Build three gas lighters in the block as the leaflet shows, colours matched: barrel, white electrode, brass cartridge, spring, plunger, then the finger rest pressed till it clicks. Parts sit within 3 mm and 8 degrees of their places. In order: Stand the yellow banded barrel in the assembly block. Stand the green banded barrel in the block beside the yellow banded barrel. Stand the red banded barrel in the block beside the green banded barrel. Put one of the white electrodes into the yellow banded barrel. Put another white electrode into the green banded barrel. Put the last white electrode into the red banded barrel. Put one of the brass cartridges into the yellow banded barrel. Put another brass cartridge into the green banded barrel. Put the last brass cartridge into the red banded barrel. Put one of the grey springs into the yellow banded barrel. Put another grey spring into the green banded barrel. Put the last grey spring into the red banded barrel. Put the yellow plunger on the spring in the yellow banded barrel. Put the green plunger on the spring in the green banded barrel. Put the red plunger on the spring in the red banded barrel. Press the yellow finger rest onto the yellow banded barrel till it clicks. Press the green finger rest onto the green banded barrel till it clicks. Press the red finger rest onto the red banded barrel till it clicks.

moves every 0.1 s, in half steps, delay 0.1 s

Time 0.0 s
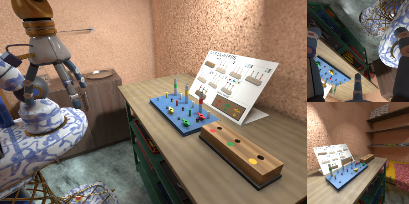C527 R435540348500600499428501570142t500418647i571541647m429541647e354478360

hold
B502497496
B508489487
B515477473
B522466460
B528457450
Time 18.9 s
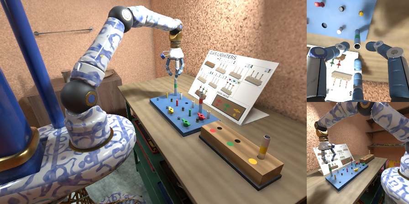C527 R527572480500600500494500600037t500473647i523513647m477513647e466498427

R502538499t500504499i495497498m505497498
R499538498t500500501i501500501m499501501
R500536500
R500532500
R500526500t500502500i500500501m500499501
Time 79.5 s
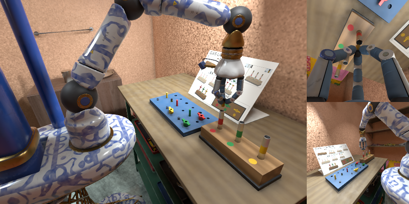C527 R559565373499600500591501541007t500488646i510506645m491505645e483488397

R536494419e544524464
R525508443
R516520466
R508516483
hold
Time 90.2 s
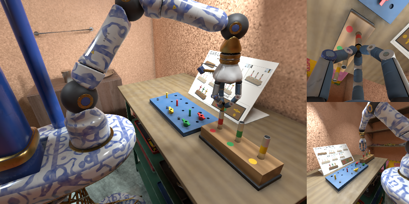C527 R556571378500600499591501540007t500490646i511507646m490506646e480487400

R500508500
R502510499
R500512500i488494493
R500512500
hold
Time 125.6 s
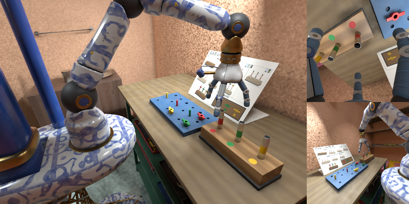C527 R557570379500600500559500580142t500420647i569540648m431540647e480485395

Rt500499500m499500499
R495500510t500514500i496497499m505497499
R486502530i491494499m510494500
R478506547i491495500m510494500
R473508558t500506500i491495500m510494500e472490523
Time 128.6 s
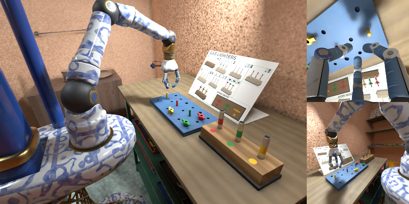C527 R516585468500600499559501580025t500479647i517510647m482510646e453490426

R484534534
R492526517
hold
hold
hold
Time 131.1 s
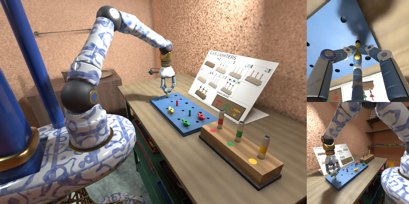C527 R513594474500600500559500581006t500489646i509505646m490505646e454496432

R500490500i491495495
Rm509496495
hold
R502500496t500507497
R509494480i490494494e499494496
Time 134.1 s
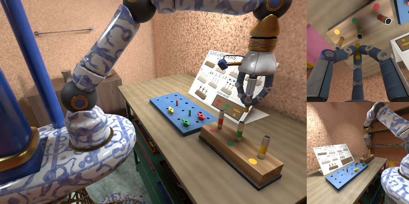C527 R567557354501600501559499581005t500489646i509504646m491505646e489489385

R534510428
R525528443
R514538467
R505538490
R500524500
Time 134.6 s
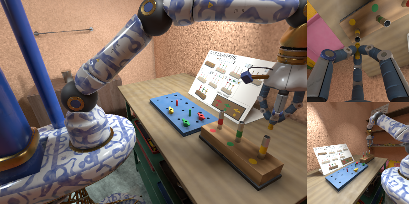C527 R574563339501600501559498581005t500489646i509504646m491505646e499498374

hold
hold
hold
R499500503
hold
R498504501
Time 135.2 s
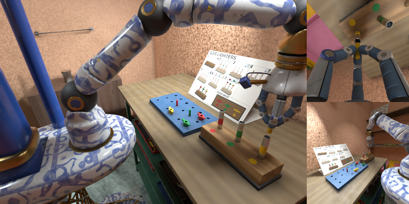C527 R573565340502600501559498581005t500489646i509504646m491505646e499498375

R498512501498500501500
R499516503
R501514502498500501500
R500510500
R500508500
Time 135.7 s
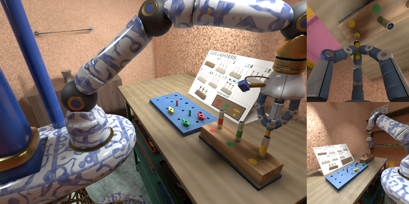C527 R573568340501600500559499581005t500489646i509504646m491505646e500499376

R500508500
R500510500
R499510498
R500508500
R500504500m509494495
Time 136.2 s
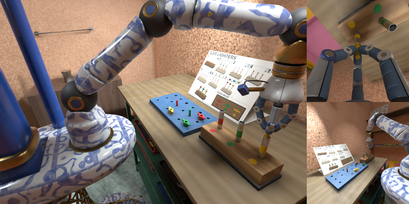C527 R573570340501600500559500581005t500489646i509504646m491505646e500499376

R500502500
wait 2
R500500500t500504498i495497497m505497497
Rt500501500i499500500m501500500
Rt500499500i501500500m499501500
R500500500t500498500i501501500m499501500
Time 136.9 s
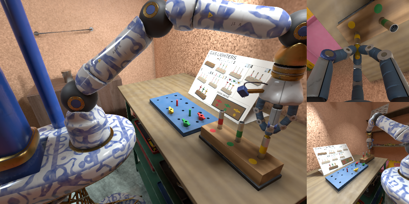C527 R573571340501600500559500581007t500488647i510505647m490505647e500499376

Rt500498499i502501499m498501499
R500498500t500497500i502501500m498501500
R500482500i502501500m498501500
R499462503i503502500m498502500
R490448518
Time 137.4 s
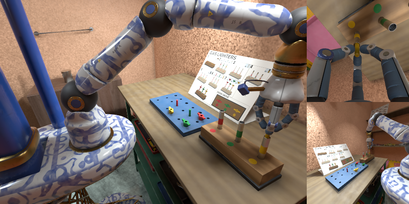C527 R573569340501600500559499581013t500484646i512506646m487506646e500499376

R480448539t500498500i503502500m497502500
R469468566500496500500t500495500i505503500m495503500e462464544
R460494586500490500500e453462557
R458514592499488503500
R456522591499488503500
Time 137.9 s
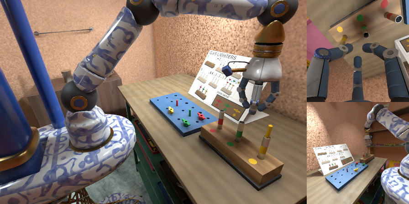C527 R566561356502600500555499583024t500480646i517509646m483510646e491491384

R458528589501486502500
R458530592501486502500
R458530592500486500500
R458532592500486500500
R458530589501486502500e467490534
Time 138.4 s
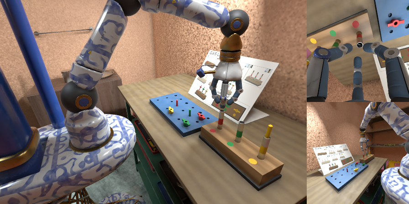C527 R555569380501600500544500590026t500479646i518510646m482510646e479484393

R458532589501486502500
R458534589501486502500
R457534588501486502500
R461536583501486502500
R463538579500488500500
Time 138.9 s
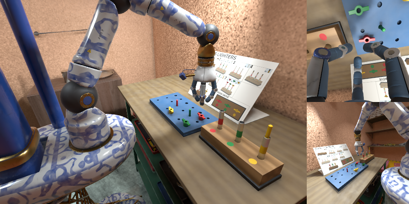C527 R544578404500600500532500595026t500479646i518510646m482510646e470481401

R468540568500492500500
R474542555
R482540538e500514526
R490532521e503512522
R495518508
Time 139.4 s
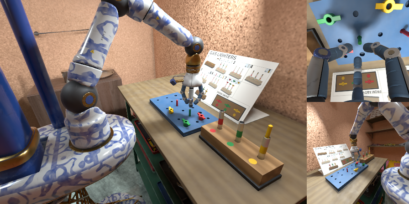C527 R537589418500600500528500596026t500479646i518510646m482510646e468484408

hold
hold
hold
R501512502t500502500i498499500m502499500
R501526502t500502499i497499499m502499499
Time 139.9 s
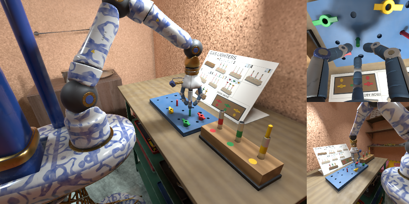C527 R537591419500600500528500596026t500479646i518510646m482510646e468484409

R500536500t500505498i493497497m506497497
R499536498t500502500i498499500m502499500
R500530500t500501500i498499500m502499500
R500524500t500499501i502501502m498501502
R500516500t500503501i498499501m502499501
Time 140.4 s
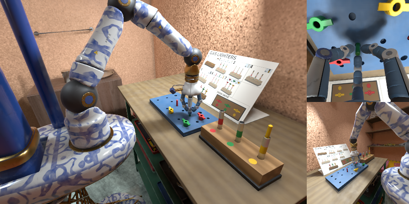C527 R537599419500600500528500596018t500483646i514508646m485508645e472488411

R500508500
Rt500504500i496498500m503498500
Rt500505500i496498500m504498500
Ri496498500m504498500
Rt500502499i497498499m502499499
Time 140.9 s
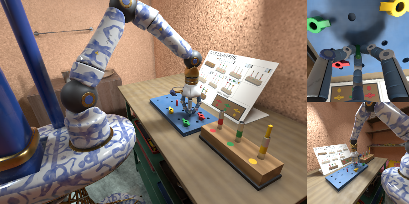C527 R537601419500600500528500596009t500488647i511507647m489506646e473488412

R500496500t500504497i494496496m506497496
R502490499t500505497i493495495m506496496
R502480499t500506498m506496497
R500470500i494496497
R500464500m505498498
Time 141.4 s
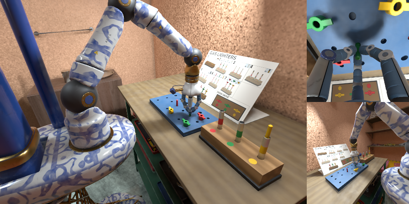C527 R537598419500600500528500596006t500489646i509506646m490505645e472488411

R500464500
R500476500
hold
hold
hold
R499482498
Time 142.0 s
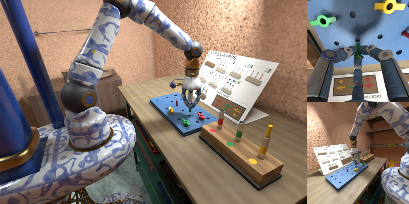C527 R537592419500600500528500596006t500490646i510506646m490506645e469485409

R501462494
R510446479
R520440461e493486478
R528440441e501490476
R534446428t500506497i493494496m506496497
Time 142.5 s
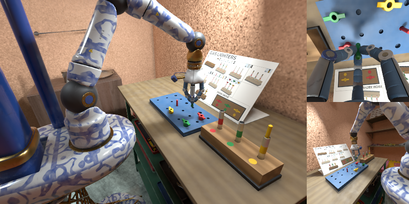C527 R539582415500600500528499596006t500490646i510506646m490506646e467482405

R539454417t500505497i494495496m505497497
R541460416
R540464414
R540466412m505497498
R542470411
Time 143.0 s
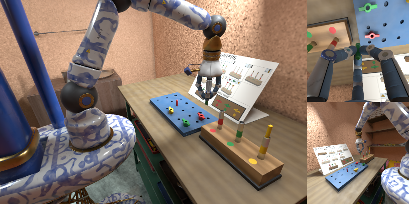C527 R549570394500600500528500596006t500489646i509506646m491505645e472481397

R543472412
R541474413e540518477
R540478414e541520478
R536486424499500498500e539522475
R532498432
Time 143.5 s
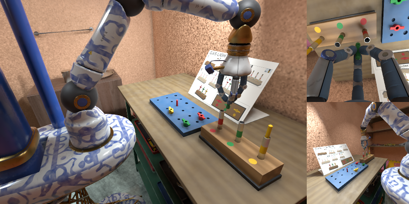C527 R560563370500600500528500596006t500489646i509506646m490505646e482485390

R522510453t500506497i493494496m506496496
R513518472t500505497i494495497m505497497
R507514488
hold
hold
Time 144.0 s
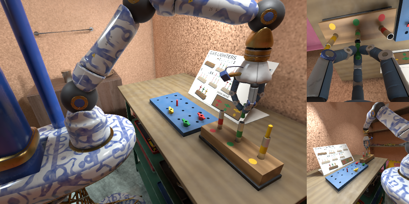C527 R565565359500600500528500596006t500489646i510506646m491505645e489489385

hold
hold
R499510498504500499500
R499518498506500498500
R499518498506500498500
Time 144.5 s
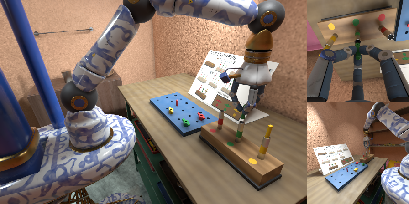C527 R565566359501600502528498596006t500489646i510506646m491505645e489489385

R500512500
R500510500
R500510500
R500508500
R500508500
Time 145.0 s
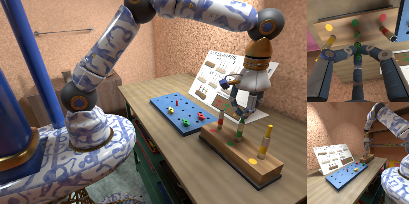C527 R565569359501600504528496596006t500489646i510506646m491505645e490489384

R498508501
R498508501
hold
hold
hold
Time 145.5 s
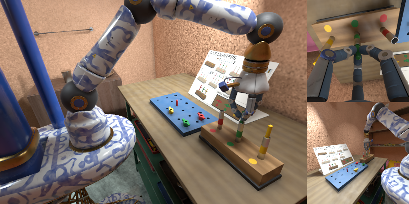C527 R565571359501600504528496596006t500489646i510506646m491505645e490490384

R500500500t500503499i497497498m502499499
Rt500501500i499500500m501500500
R500502500t500499500i501501500m499500500
Rt500498500i502501500m499501500
Rt500498500m498501500
R500496500t500497500i502501500m498501500
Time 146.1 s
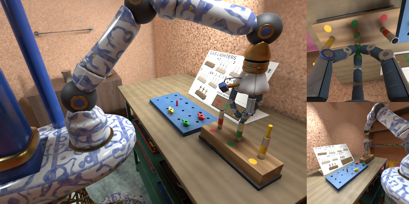C527 R565572359501600504528496596010t500487646i511507646m489506646e490490384

R500480500i502501500m498501500
R499462503t500498500i502501500m498501500
R491448520i502501500m498501500
R480446542t500497500i503502500m497502500
R468462568t500495500i505503500m495503500
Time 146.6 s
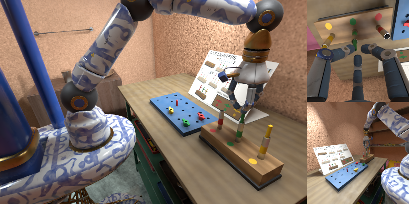C527 R564563362501600504528496596015t500484646i514508646m487507646e488488384

R460488588498500501500m496503501e453474538
R458506597m497502501e454478542
R456516598
R454520594499500503500
R455522596
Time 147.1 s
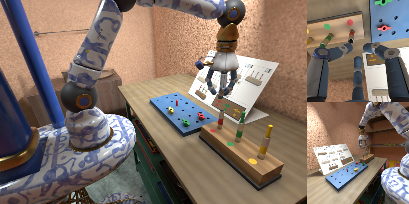C527 R553562385501600503528497596025t500479646i518511646m482510647e475481393

R457524595498500501500
R456524593
R457524595
R457524595e476504532
R457526595498500501500
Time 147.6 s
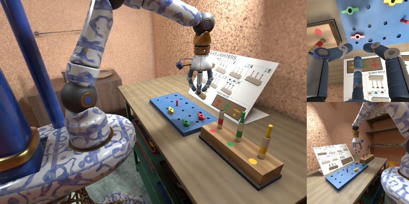C527 R541569411501600501528498596025t500479646i518511646m482510647e466478399

R457526595
R458528592
R460530588
R461532583
R468536571
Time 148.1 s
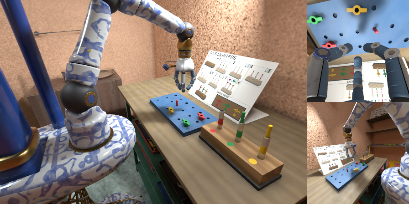C527 R530576435501600500528500596026t500479646i518511646m482510647e460481408

R474546555501500502500
R481552541e501524538
R491548523500500500500e504520531
R497540507
R499524498
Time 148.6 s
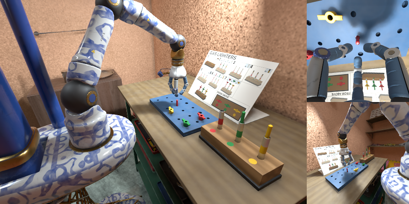C527 R525589447500600500528500596026t500479646i518511646m482510647e460486417

hold
hold
hold
R502512499t500502500i498499500m502499500
R502526499t500501500i498499499m503498499
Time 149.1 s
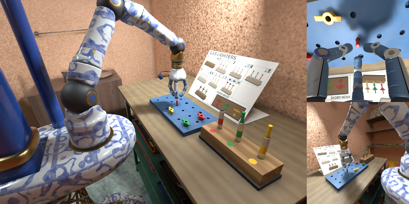C527 R525591447500600500528500596025t500479646i518511646m482510647e461487418

R502534499t500505498i493496497m507496497
R500534500t500502500i498498500m502499500
R500530500t500502499i498499499m502499499
R500524500t500499502i502501502m499501502
R500514500t500503501i498499501m502499501
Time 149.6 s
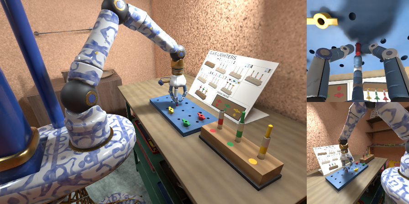C527 R525599447500600500528500596017t500483645i514508645m487508645e463490421

R500508500
Rt500505500i497498500m504497500
Rt500505500i496498500m504498500
Rt500502500i498499500m501499500
Rt500503498i495497498m505497497
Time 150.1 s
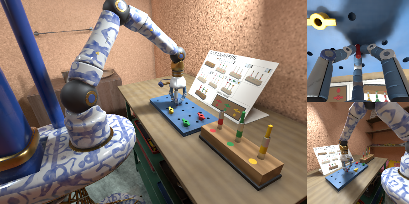C527 R525601447500600500528500596009t500488647i512507646m490506647e464491421

R499496498t500506496i492495495m509495495
R499490498t500504498i494497497m506497497
R500480500t500505498i494497497
R500470500i494496497m506497497
R500464500
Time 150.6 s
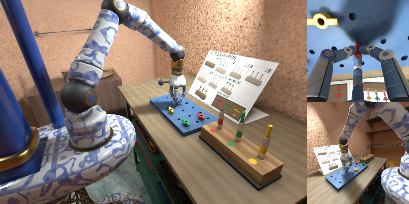C527 R525598447500600500528500596006t500489646i510506646m491505646e463490420

R500464500t500505498
R501476502i493496496m506496496
hold
Rt500506497i492495496m507496496
hold
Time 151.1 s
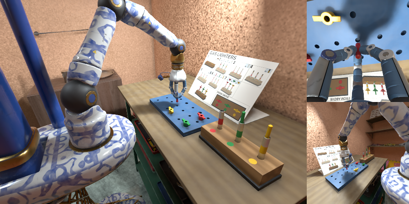C527 R525592447500600500528500596006t500489646i510506646m492505645e462487418

R502498496
R506492484m507496496
R514484467i492495495
R524472449t500507497i492494495e505488478
R533464433m508495496e507486471
